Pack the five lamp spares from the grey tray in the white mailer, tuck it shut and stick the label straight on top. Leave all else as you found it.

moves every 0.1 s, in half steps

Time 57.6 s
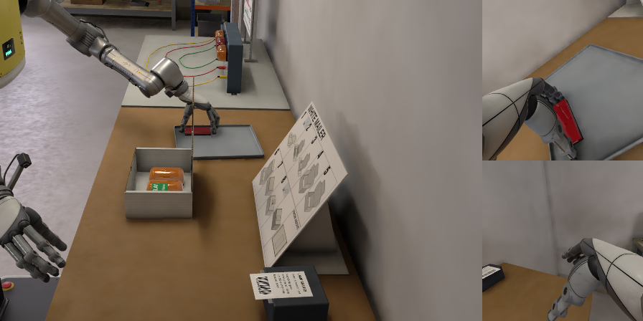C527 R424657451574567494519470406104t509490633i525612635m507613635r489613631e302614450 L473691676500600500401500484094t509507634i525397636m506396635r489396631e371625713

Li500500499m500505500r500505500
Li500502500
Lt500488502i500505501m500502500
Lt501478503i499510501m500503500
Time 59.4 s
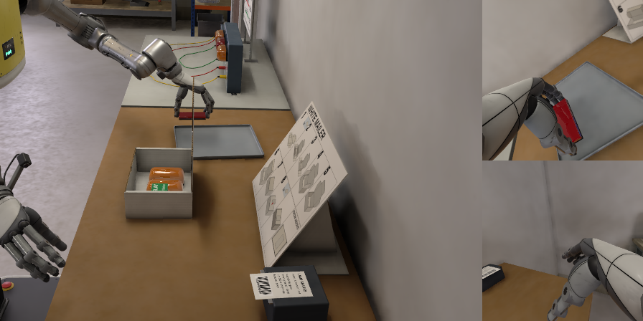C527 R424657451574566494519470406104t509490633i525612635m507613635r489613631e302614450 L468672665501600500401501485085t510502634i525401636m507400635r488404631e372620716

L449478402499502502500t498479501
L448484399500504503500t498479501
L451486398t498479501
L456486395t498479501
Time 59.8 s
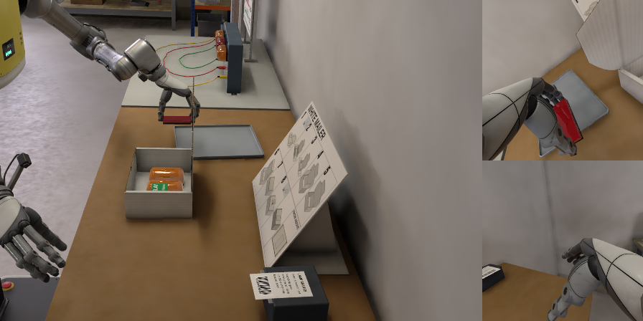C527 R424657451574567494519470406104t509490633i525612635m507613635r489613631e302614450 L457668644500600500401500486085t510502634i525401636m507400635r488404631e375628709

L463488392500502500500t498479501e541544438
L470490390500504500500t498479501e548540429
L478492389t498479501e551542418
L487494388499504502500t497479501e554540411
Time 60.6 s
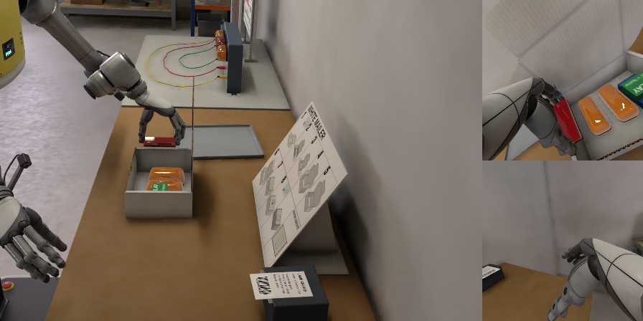C527 R424657451574567494519470406104t509490633i525612635m507613635r489613631e302614450 L451666597500600500401500489085t510502634i525401636m507400635r488404631e396644672

L512500391t497479501e542508401
L512500391t497479501e537502400
L510500393497502500500t497479501e532496404
L509502394498504499500t497479501e528492406
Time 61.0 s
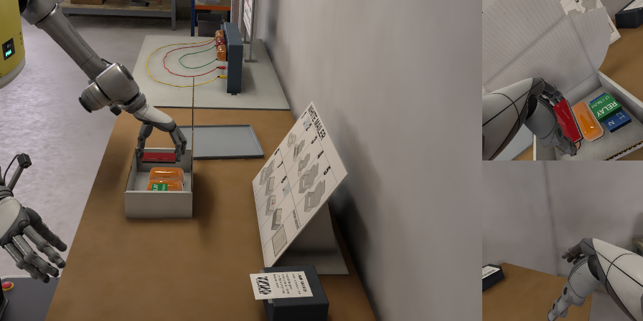C527 R424657451574567494519470406104t509490633i525612635m507613635r489613631e302614450 L454667576499600501400499491085t510502634i525401636m507400635r488404631e404644650

L510502400498504499500t497479501e524490411
L509500422t497479501e517490428
L504498448t497479501e510492453
L500498477t496479501
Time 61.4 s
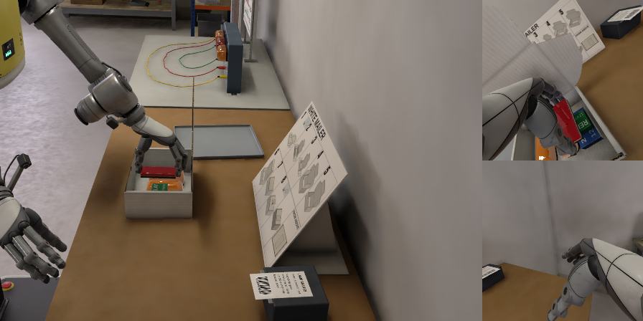C527 R424657451574567494519471406104t509490633i525612635m507613635r489613631e302614450 L457667555499600501400499493085t510502634i525401636m507400635r488404631e408642635

L498498496t496479501
Lt496479501
Lt496479501
Lt496479501
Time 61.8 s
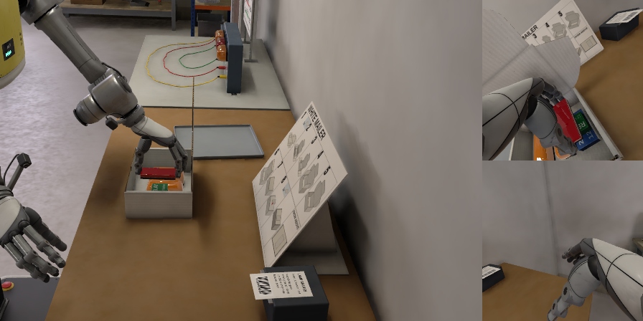C527 R424657451574567494519470406104t509490633i525612635m507613635r489613631e302614450 L457667554500600500400500493085t510502634i525401636m507400635r488404631e409642634

Lt496479501
L498498503t496479501
Lt496479501
L499498504t496479501
Lt496479501
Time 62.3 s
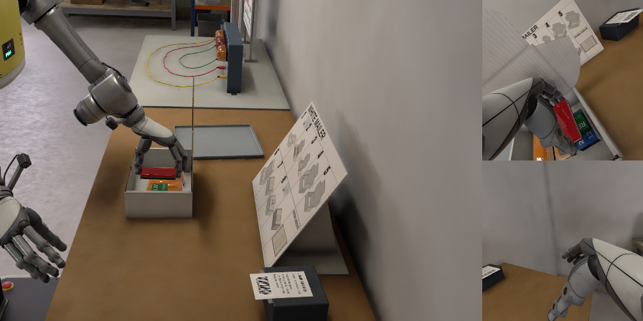C527 R424657451574567494519470406104t509490633i525612635m507613635r489613631e302614450 L457667554500600500400500493085t510502634i525401636m507400635r488404631e408642635

Lt496479501
Lt496479501
L497504500t495479501
L497514500t495479501
L497526500t495479501
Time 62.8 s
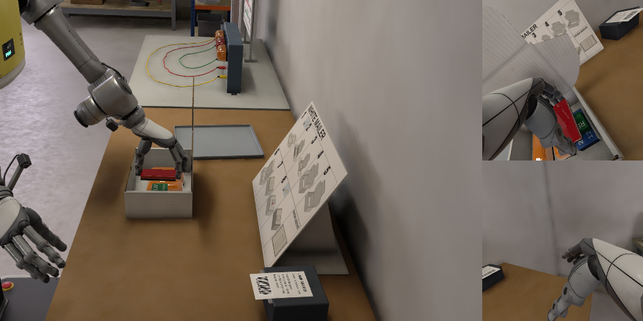C527 R424657451574567494519470406104t509490633i525612635m507613635r489613631e302614450 L457669554500600500400500493085t510502634i525401636m507400635r488404631e408643635

L497536500t495479501
L497534500t495479500i499515500
L499526502t495479500
L499516502t497490501i500507501m500503500
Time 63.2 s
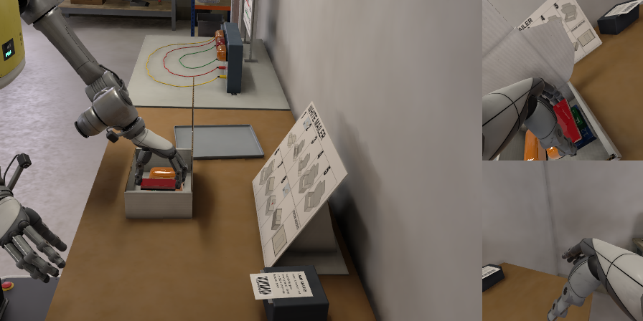C527 R424657451574567494519471406104t509490633i525612635m507613635r489613631e302614450 L457676554500600500400500493085t510502634i525402635m507401635r488404631e406644635

Lt500500501i500499500m500499500
Lr500499500
Lt500500501i500499500m500499500
Li500499500m500499500r500498500
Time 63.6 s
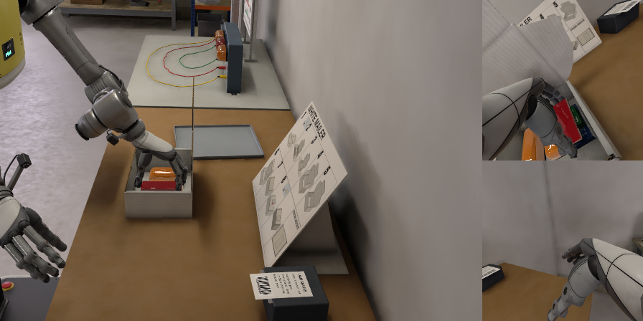C527 R424657451574567494519470406104t509490633i525612635m507613635r489613631e302614450 L457677554500600500400500493088t510504635i525400635m507399635r488404631e405645635

Lt500501500i500499500m500498500r500498500
Lt500503499i500495500m500495500r500494500
Lt499505499i500492500m500492500r500491500
Lr500490500
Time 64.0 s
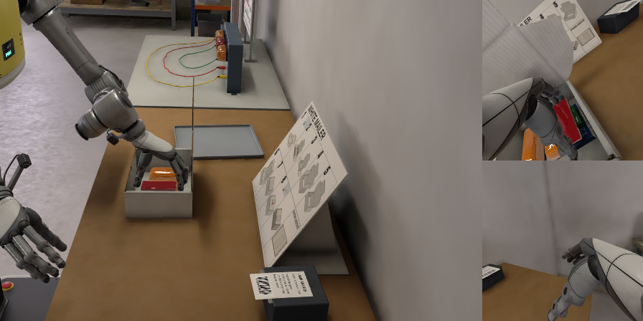C527 R424657451574567494519470406104t509490633i525612635m507613635r489613631e302614450 L457677554500600500400500493097t509507634i525394636m507394635r488397631e405645635

Li499496500r500492500
Lt500499500
hold
Lt500498501
hold
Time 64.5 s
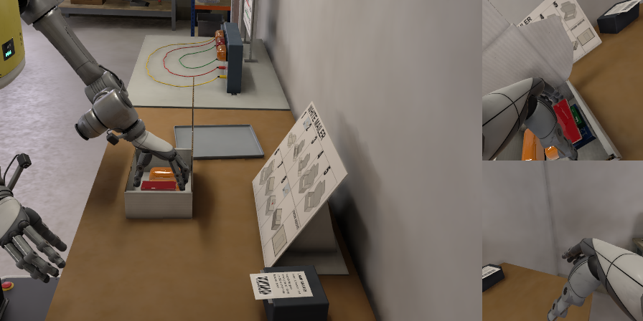C527 R424657451574567494519470406104t509490633i525612635m507613635r489613631e302614450 L457677554500600500400500493102t509508633i525390636m507390635r488390632e405645635

hold
L498482503
L498460503e514488495
L497434500e523480490
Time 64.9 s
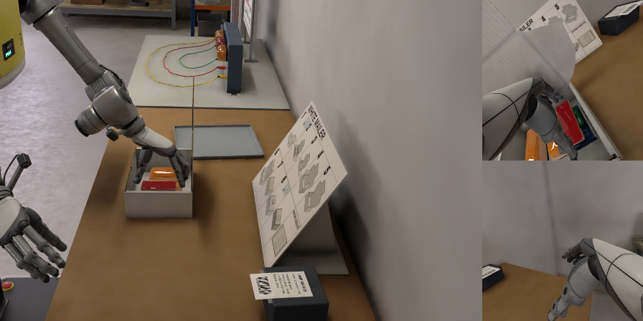C527 R424657451574567494519470406104t509490633i525612635m507613635r489613631e302614450 L457673554500600500400500493101t509507634i525390636m507390635r488390632e406644635

L499418502e525476484
L499426502e522480481
L497448500e516486485
L499472502
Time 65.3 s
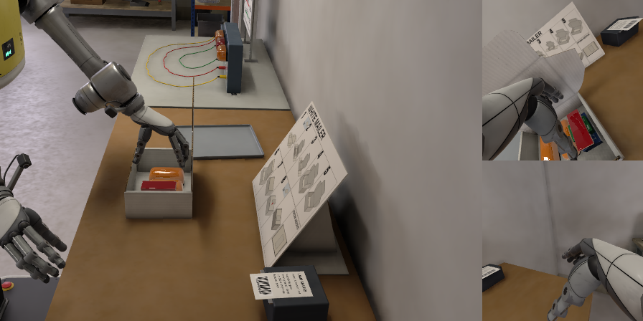C527 R424657451574566494519471406104t509490633i525612635m507613635r489613631e302614450 L457659554500600500400500493101t509507634i525390636m507390635r488390632e411640633

hold
hold
hold
L497498500 B495500500
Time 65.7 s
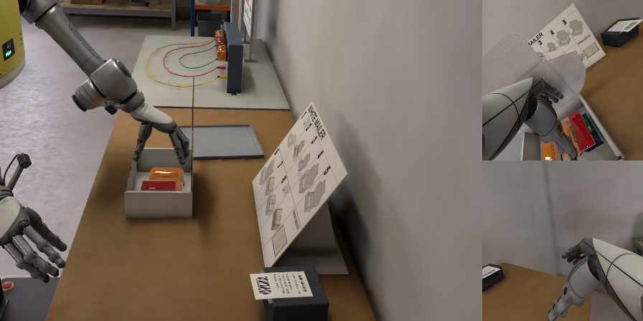C527 R424657451574567494519470406104t509490633i525612635m507613635r489613631e302614450 L457658554500600500400500493101t509507634i525390636m507390635r488390632e411640632

B483499499
B468499498
B456499498
B451500498
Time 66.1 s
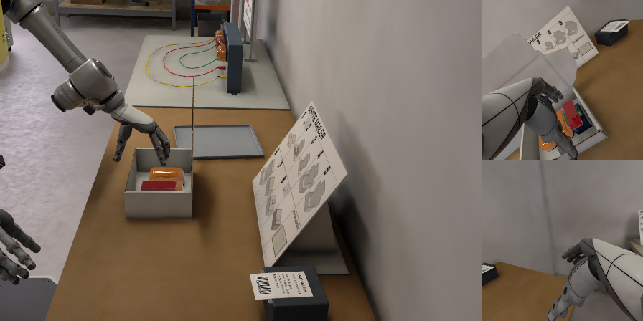C527 R412657449574567494519471406104t509490633i525612635m507613635r489613631e289614449 L445658552499600500400499493101t509507634i525390636m507390635r488390632e399640630

B455500498
B467499498
B483499499
hold
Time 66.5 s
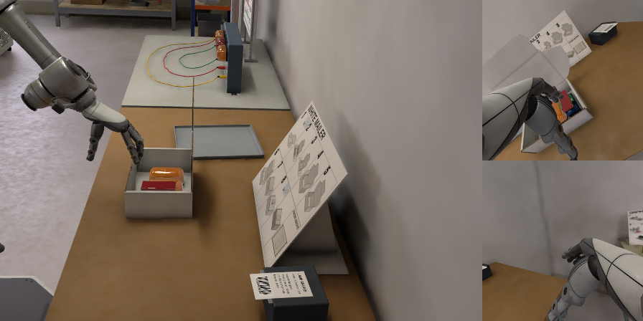C527 R395656447575566493518470406104t509490633i525612635m507613635r489613631e275614448 L429657550500600500400500494101t509507634i525390636m507390635r488390632e385640629

hold
hold
hold
hold
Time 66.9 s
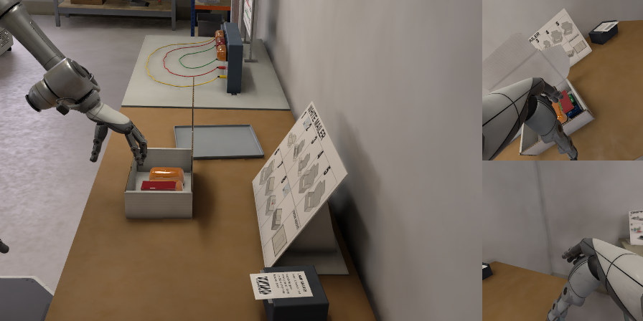C527 R397657447574567493518470406104t509490633i525612635m507613635r489613631e275614448 L430658550500600500400500494101t509507634i525390636m507390635r488390632e385640629

hold
hold
hold
hold
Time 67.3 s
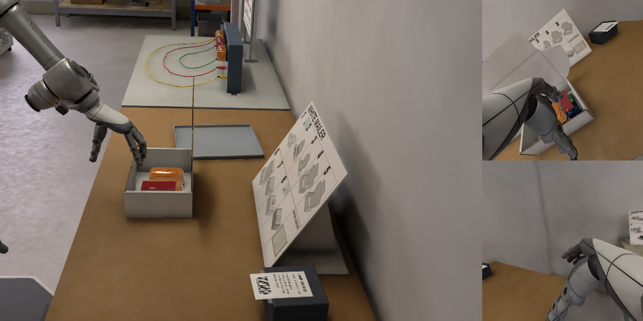C527 R397657447574567493518471406104t509490633i525612635m507613635r489613631e275614448 L430658550500600500400500494101t509507634i525390636m507390635r488390632e385640629

hold
R499498502
R503502502499498504500
R510506503498494509500e513502492
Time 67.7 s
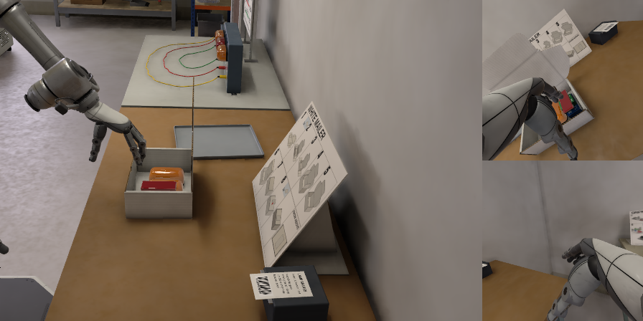C527 R397657447574567494519471406104t509490633i525612635m507613635r489613631e275614447 L430657550500600500400500494101t509507634i525390636m507390635r488390632e385640629

R518510503496492515500e519506492
R525514504496488519500e527506488
R531518506495484524500e536506482
R536520509494480528500e541506478
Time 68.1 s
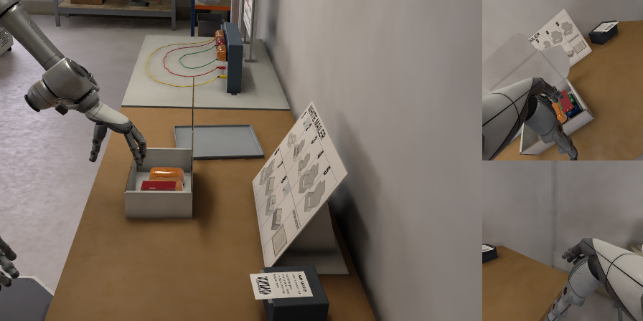C527 R403662448562578499534472410104t509490633i525612635m507613635r489613631e281616445 L430658550500600500400500494101t509507634i525390636m507390635r488390632e385639629

R539520514493474530500e548504476
R544518518493468532500e554502475
R546518522491462536500e559502474
R548512529489456534500e566498472
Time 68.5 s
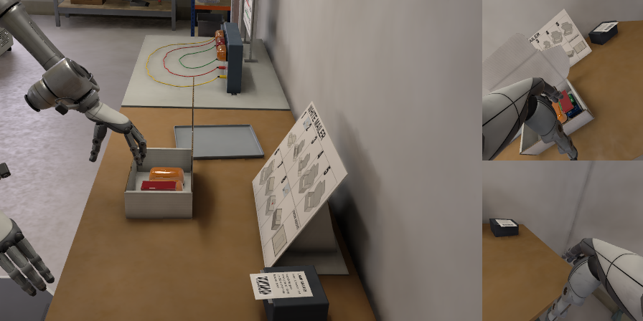C527 R411667452543590506558477421104t509490633i525612635m507613635r489613631e292617440 L430658550500600500400500494101t509507634i525390636m507390635r488390632e385639629

R549508534489450534500e572494471
R550500540489444532500e573490472
R549492544490438527500e574486475
R547484548488434523500e574482475
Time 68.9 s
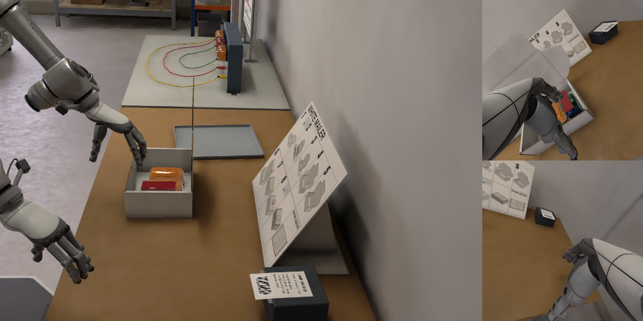C527 R423668461515598510591491459104t509490633i525612635m506613635r489613631e308615434 L430658550500600500400500494101t509507634i525390636m507390635r488390632e385640629

R544476551488430519500e575478476
R542468554489426514500e574474478
R539460554490426507500e572470481
R536452555492426501500e568466483
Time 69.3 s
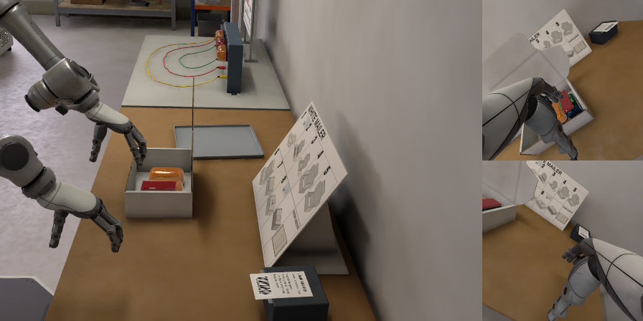C527 R431663471502600506600498507104t509490633i525612635m506613635r489613631e324610430 L430658550500600500400500494101t509507634i525390636m507390635r488390632e385640629

R531446556492426497500e564464485
R528440556494428491500e560460487
R525438554497434488500e554462491
R522436551499438484500e550462493
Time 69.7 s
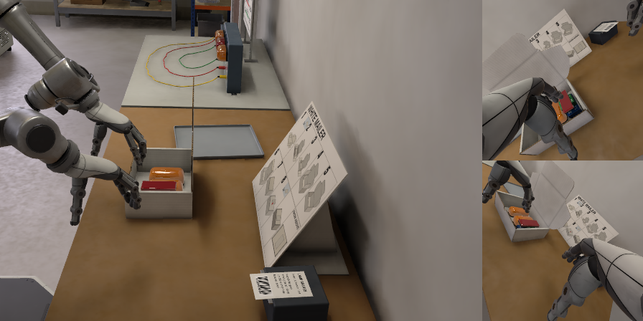C527 R437651483505600502582495557104t509490633i525612635m506613635r489613631e336602427 L430658550500600500400500494101t509507634i525390636m507390635r488390632e385640629

R517436548499442482500e545462494
R514438545500448480500
R510440543502454481500
R507446538502460481500e531468498
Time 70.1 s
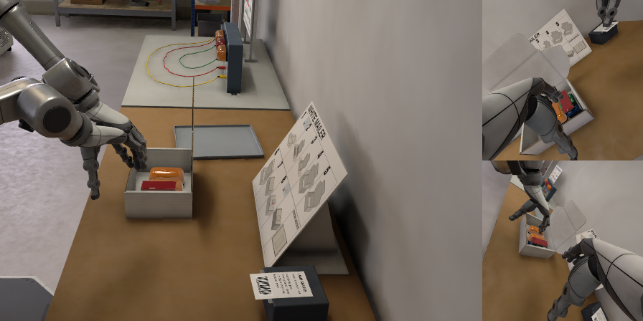C527 R442637494519598506549485586104t509490633i525612635m506613635r489613631e345594426 L430658550500600500400500494101t509507634i525390636m507390635r488390632e385640629

R506452532502466484500e524472498
R502460527502472487500e520482500
R502466521502478487500e517484500
R501476516502486491500e510492500
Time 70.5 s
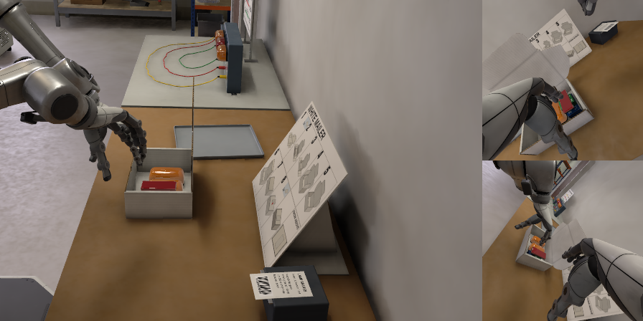C527 R443629499528595512529480594104t509490633i525612635m506613635r489613631e349589425 L430658550500600500400500494101t509507634i525390636m507390635r488390632e385640629

R497486510501492496500e507494500
R498492506e504500501
R498496503
hold
hold
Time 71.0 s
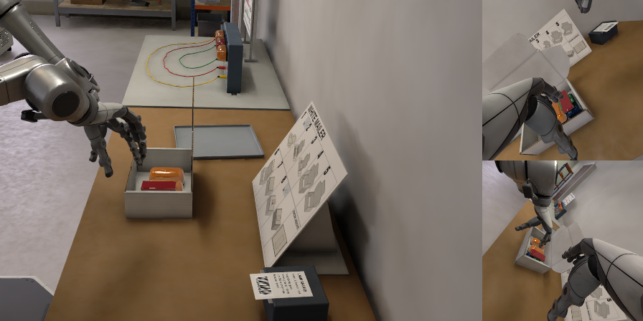C527 R443628500529595513527479594104t509490633i525612635m506613635r489613631e349588425 L430658550500600500400500494101t509507634i525390636m507390635r488390632e385640629

hold
hold
R495496504
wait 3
R498512509502496501500t500502501i500497501m500497500r500497500 L504484511498500496500i500503500m500503500r500503500
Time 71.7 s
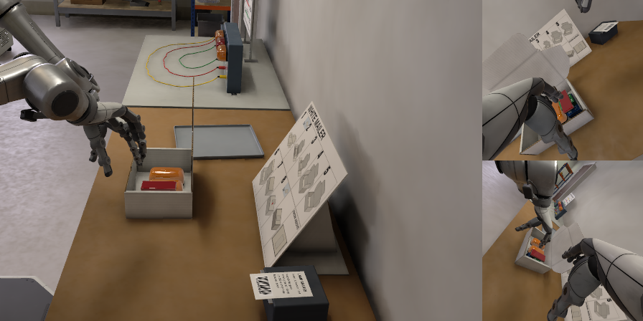C527 R443628500529595513527479594104t509490633i525612635m506613635r489613631e349587425 L430658550500600500400500494101t509507634i525390636m507390635r488390632e385640629

R500526517502494501500t500505501m500498500r500494500 L510464523493502492500t501497500i500504500m500505500r500504500
R501538526502492501500t500501500i500499500m500499500r500499500 L521440538490502487500t501493500i500504500r500505500
R502544531502488504500t500503500i500498500m500497500r500498500 L532422551488504483500t501496500i500504500m500506500r500505500e525478554
R502546534502488504500t501504500i500495500m500495500r500496500 L535414556487504480500t501495500i500507500m500505500r500505500e542458574
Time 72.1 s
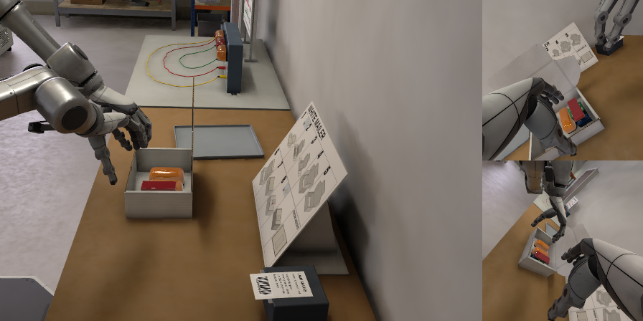C527 R443636505526595516521478595099t509493634i525607636m506610635r489610631e353595428 L435646557508599493400508495089t510501634i524396636m507396635r488395631e388637637

R502546537502488504500t501506500i500494499m500494500r500493500 L534410558486504479500t501496500i500505500m500506500r500506500e538454576
R502544537502488504500t501508500m500492500r500492500 L534410558486504479500t501493500i500506500m500505500r500507500e522464567
R501542538502488504500t501509500i500498498m500491500 L535410556484504481500t501492500m500506500e513472560
R503540540503488502500t502510500i500497499m500490500r500493500 L538412556484504481500t502491500i500507500m500508500r500507500e508474559
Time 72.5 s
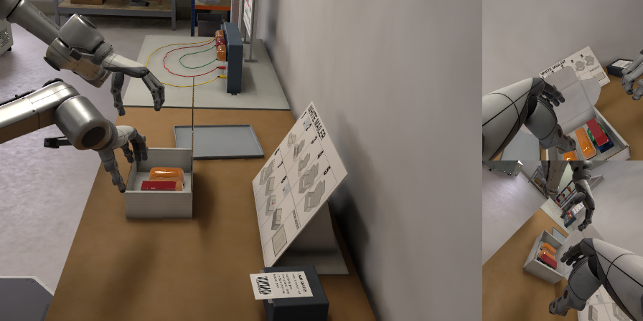C527 R444645512521596519514477596084t511501634i524600636m506602635r489602631e359603433 L443629567521596484402521497077t511496634i524402636m507402635r488402631e394629652

R503540542503488502500t501505500i500493500m500490500r500494500 L544416555484504478500t502490500i501508500m500506500r500506500e506476559
R505538544502488504500t501504500i500490500m500490500r500492500 L560432550482504477500t502491500i501510500m500507500r500508500e497482558
R504538545502488504500t501505500i500489500m500495500 L576450545482504477500t501492500i500510500m500506500e490488553
R504538545502488504500t501508500i500490500m500495500r500493500 L591474536484504475500t501493500i500510500m500508500r500507500e486496542
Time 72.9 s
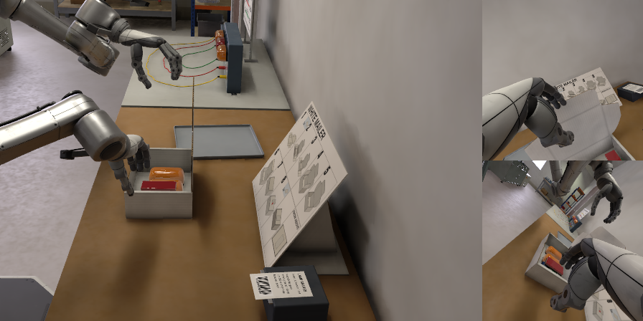C527 R445655522516596524505475597063t512510634i524590636m506589635r489592631e365611439 L457611579537588470407537496054t513483634i525414636m507412635r488411631e394625665

R502538544502488504500t502510500i500491500m500494500r500494500 L593494522482502477500t500497500i500505500r500506500e482506527
R503536542503488502500t502510500i500495500m500491500r500492500 L576506512486502482500t500498500i500505500m500507500r500508500
R503536542503488502500t501509500i500494500m500495500r500491500 L551508508491502488500t500497500i500505500m500505500
R503532540502490504500t500503500i500494500m500495500r500490500 L524506505495500494500t501496500m500505500r500505500
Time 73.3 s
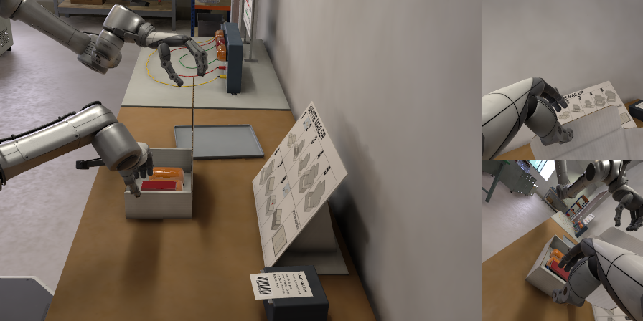C527 R446663530512596527497473596045t514520634i524582636m506582635r489585631e371618447 L473611581546580462412548495043t514480634i525421636m507419635r489419632e391625668

R502524531502492504500t500502500m500495500r500495500 Lt501496500m500505500r500505500
R500512517t500502500r500496500 Lt500499500i500502500m500501500
R498502506t500502500i500497499m500499500 Lt500494499i499504499m500502500r500502500
Rt500507499i500495499m500499500 Lt500498500i500500499
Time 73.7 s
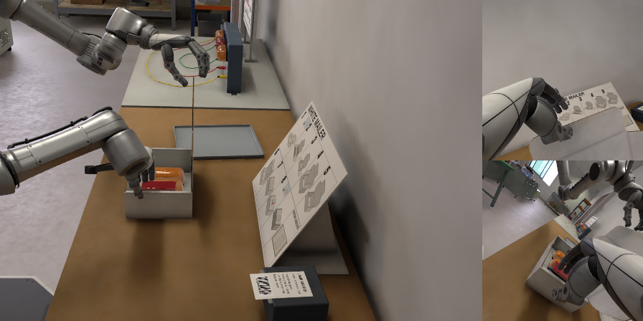C527 R447667535508596528493472596036t514524634i524575636m506577635r489577631e374620450 L475611582547579461413549494034t514475634i525426636m507424635r489424631e391626668

Rt500500501i501500500 Li500499500
R499500502t499500500i500501500 L499502502i500499500m500502500r500501500
R496510502i500503500 L499516502t500498500i500501500m500501500
R496520502 L497534500501500498500t501492498i500505499m500502499r500504500
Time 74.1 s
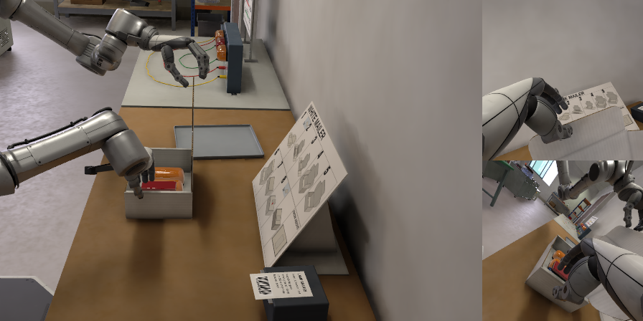C527 R447668535508596528493472596034t514525634i525575635m506576635r489576631e374621451 L476613582547579461413549494031t515474634i525426635m507426635r489425631e390627668

R496524502 L496540502t500497500i500502500m500503500r500503500
R497524500 L496538502t500497500m500501500r500505500
R497518500 L496526502498502499500t500490498i499505499m500503499r500504500
R498512503 L496514502498502496500t500500501i500502500m500502500
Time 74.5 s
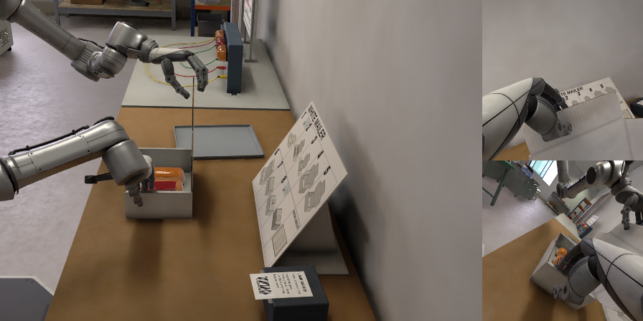C527 R447673535508596528493472596034t514525634i525576635m506576635r489576631e373623452 L475621581548579461413550494022t516467634i524429635m507428635r489430631e386632668

L492504501501500488500t500499501i500503501m500504501r500504500e488512503
L487504500502500481500t500500501i501503501m500505501r500505500
L482504501502500471500t501496500m500505500r500505500
Ri500500501 L479504502500500463500t501495500i500506500m500506500r500504500
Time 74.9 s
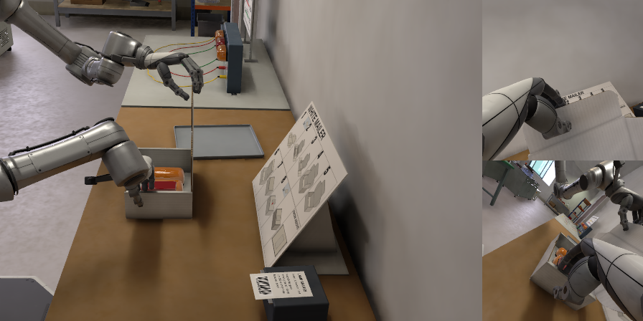C527 R447674536508595529493472596034t514525634i525576635m506576635r489576631e373624452 L474622581556574462419558495016t516465634i525433636m507433636r489435632e381637668

R497504500 L477508500502500461500t501496500i500505500m500505500e443550490
L477510500502500461500t500496499i499503499m500501499r500503500e442548487
Ri501500500m501500501 L477512500500500460500t501491496i499506497m500501498e436550479
L477514500500500460500t501491497e432550474
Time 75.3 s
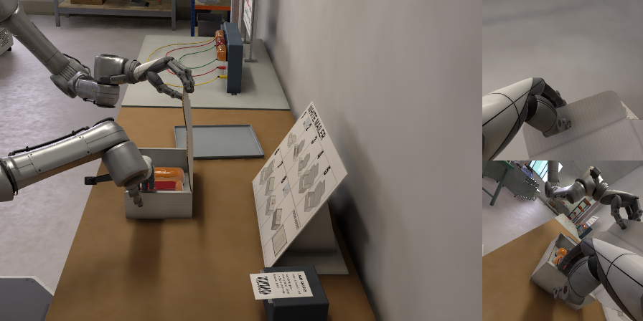C527 R447674535508595529493471596035t514525634i525576636m506576635r489576631e373624452 L469622581576553463442581496009t517461634i525435636m507437634r489439632e368647665

L477518500503500460500t501489496i499509497m500502499e434544471
Rm500499501 L477524500503500460500t501482493i498513495m500503498e450530487
L476534499502500461500t502478491i498517494m499505498e481504516
Ri500499500 L477542500503502462500t501479491i497519493e511482538
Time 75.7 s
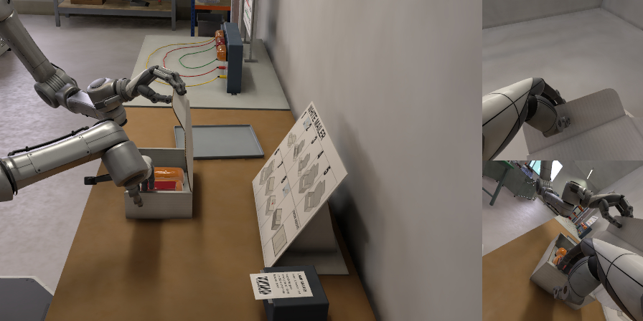C527 R447673535509595529493471596034t514525634i525576636m507576635r489576631e373624452 L464626581589530465467594497002t518455632i525434635m506440633r489440632e357653663

L483544500502504467500t501482492i497519493m500505498r500501500
L487544500502504474500t499488495i498515495m500506498
L490548500502502481500t498494498i499513496m500507497
Ri499500500 L494552501502502487500t498497499i499511496m500506497r500504498
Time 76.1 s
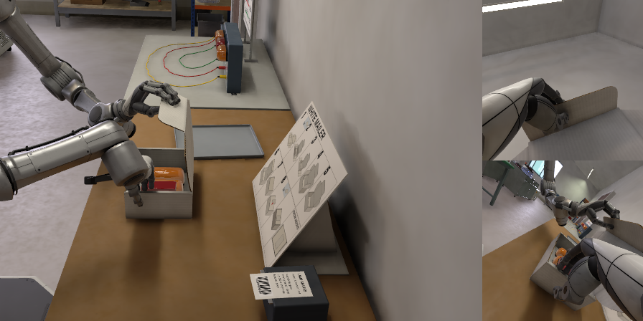C527 R447673535509595529493472596034t514525634i525575636m507575635r489576631e373624452 L461634581593511464487599499000t519451630i525437635m506437634r489438633e361649668

L502548501502502491500t500498499i499502499m500503499r500503499
L504536501500500493500i499498500m500502499r500504499
Rm500500501 L503508500500500500500
L500478500500500510500t501494498m500503499r500506498
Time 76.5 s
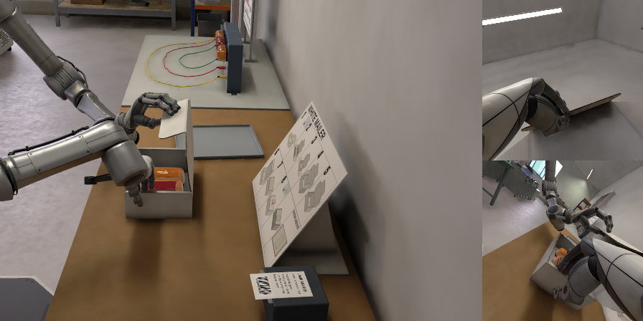C527 R447673536509595529493471596034t514525634i524575636m507575635r489576631e373624452 L461639581593506464493600500003t518454631i524436634m507434635r488433634e363649668

L502452501497500520500t501496498i500499500
Ri500500499 L500436500496500525500t501498498i500497500m500501499r500504498
L483428500498500523500t500502499i500494501m499498499r500499499e457528480
Rm500501501 L463428500498500519500t500500499i500497500m499499499r500500499e442536467
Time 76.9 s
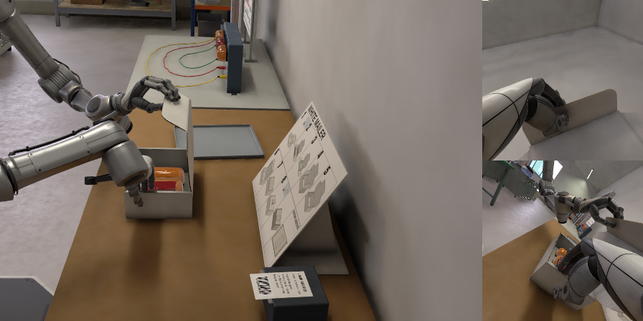C527 R447673536508595529493471596034t514525634i524576635m507575635r489576631e373624452 L460628580591521464477597499002t519452630i524433635m507435634r488437632e357652667

L457442500499500512500t500502500i500497500m500497500r500497500e448532466
Ri500500501 L466460502498500506500t499505502i501500500r500497500e465520474
L482480501t498510503m500497501r500493500e485510486
Lt498512504m500497501e498502496
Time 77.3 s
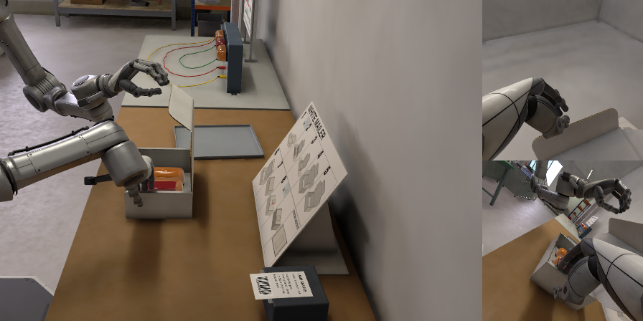C527 R447673535509595529493471596034t514525634i524576636m506576635r489576631e373624452 L453620580589527464471596499010t518457631i525431635m506432634r488433632e348657661

L499498502498500499500t498510503i500499500
Lt499507502
R499504502 L498498506500500500500t499505500i500498500m500498500r500499500
R500498500497498498500i501499499 L498500516505504506500t499506500i500496500m500495500r500496500
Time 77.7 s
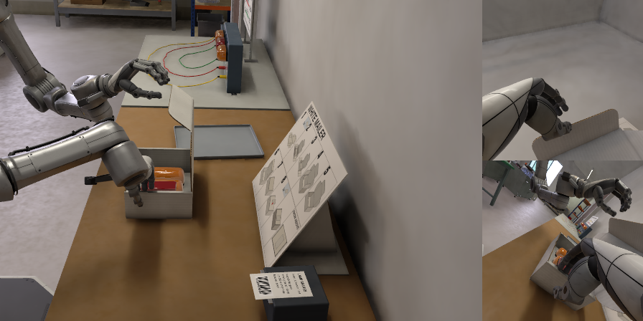C527 R447673535508595529493471596035t514525634i524576636m507576635r489576631e373624452 L453620580589527464471596498022t515468634i525429635m506430635r488429632e348657661

R500490500498496496500 L497502530511508516500t500502500i500499500m500498500r500498500
R501484498499496494500m500499500 L494502541516512522500t499504500i500496500m500496500r500496500e507476560
R501478498499496494500i500499500 L492502547519514524500i500498500m500498500e536444605
R501472498499492494500 L494506551521516526500t499506500i500494500m500495500r500495500e552418627
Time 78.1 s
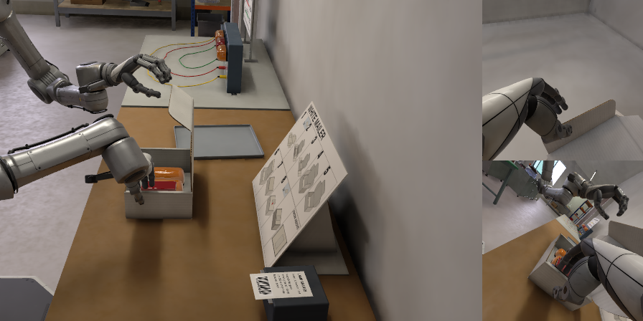C527 R447672535511595529490472596034t514525634i525575635m507576636r489576631e374622451 L453621586582541461460591509030t515472634i525426635m506426635r488426632e350652675

R504464498499490492500 L496508552521516526500t500502500i500498500m500498500r500498500e556400625
R505460494500490490500 L496506549522514527500t499504500i500496500m500496500r500496500
R505458494500488490500i499501500m500501499r500501500 L496506549522514527500t499506500i500494500m500494500r500494500
R503456492500488490500 L497506548522516527500t498509500i500491500m500491500r500491500
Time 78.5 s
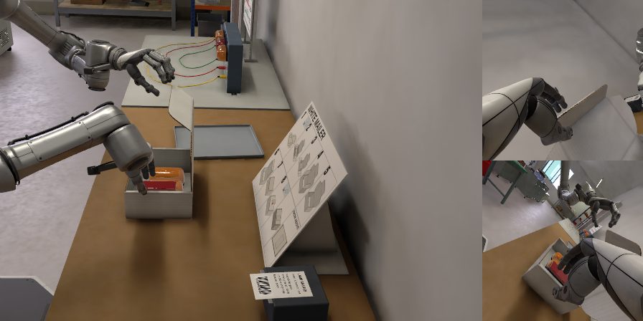C527 R449663534515594530480474594034t514525634i525575635m507576636r489576631e375619450 L452624598566564460444577531041t514478634i525420635m506420635r488420632e360629700

R505456494501488488500t500498500i500502500m500502500r500502500 L497506548522516527500t499508500i500493500m500493500r500493500
R506458492501488488500i500502500m500502500r500502500 L498506546522518524500
R506458492500488490500t500498500i500502500m500502500r500502500 L501508546523520522500
R505456494500488490500t500498500i500503500m500503500r500503500 L504506541525524516500
